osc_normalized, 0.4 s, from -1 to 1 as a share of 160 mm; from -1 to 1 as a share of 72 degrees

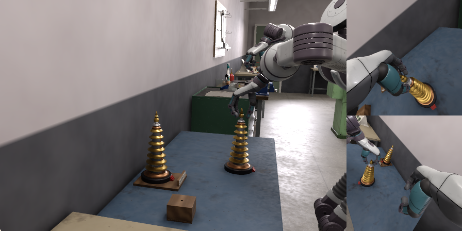R 506 -194 470, 2 2 -100, 83 55 3, 13, tips 24 35 133, 26 81 136, 9 54 93. L 540 145 285, 2 -1 -100, -98 20 -3, 31, tips 21 -32 153, 34 -83 155, 9 -83 154. Base. Camera 464 1707 603, 26 -94 -21, -96 -26 1

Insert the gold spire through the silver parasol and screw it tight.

[0.000, 0.000, 0.000, 0.000, 0.000, 0.000, 0.78, 0.000, 0.000, 0.000, 0.000, 0.000, 0.000, 0.000, 0.000, 0.000, -0.001, -0.002, 0.005, -0.001, -0.003, 0.333, 0.48, 0.000, 0.000, 0.000, 0.000, 0.000, 0.000, 0.000, 0.000, 0.000, 0.000, 0.000, 0.000]
